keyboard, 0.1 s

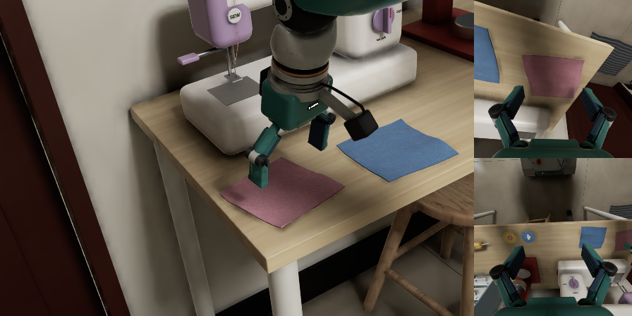R 388 226 682, 0 100 0, -88 0 -47, 96. L 13 411 606, -15 97 17, -75 0 -66, 96. Camera 1214, -7 54 84, 99 13 0

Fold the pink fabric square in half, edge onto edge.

L> a2 f3 w2 x40
